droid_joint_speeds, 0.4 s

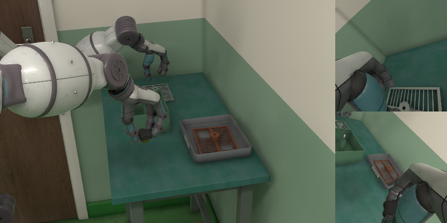R joints 136 72 -126 122 -105 39 -157, 632 -282 992, 0 0 -100, 84 55 0, 32, tips 21 30 154, 31 83 155, 6 83 155. L joints 48 21 -12 107 -6 -100 39, 750 332 895, 0 11 -99, -83 -56 -6, 50, tips 21 -23 153, 30 -93 155, 6 -93 154. Torso joints 476. Base. Camera 553 -1256 1579, 13 87 -48, 98 -17 -4

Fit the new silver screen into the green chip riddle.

[0.00, 0.00, 0.00, 0.00, 0.00, 0.00, 0.00, 0.85, 0.000, 0.000, 0.000, 0.000, 0.000, 0.000, 0.000, 0.000, 0.000, -0.05, -0.03, 0.14, -0.04, 0.18, 0.06, 0.00, 0.58, 0.000, 0.000, 0.000, 0.000, 0.000, 0.000, 0.000, 0.000, 0.000, 0.000, 0.000, 0.000, 0.000]
